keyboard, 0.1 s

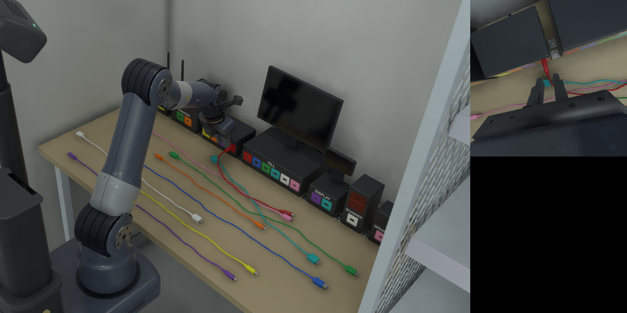R 46 1082 1464, 25 93 27, 73 0 -68, 21. Base. Camera 1969, 5 61 79, 100 -8 0

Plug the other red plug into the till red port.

> d10 r8 s16 e7
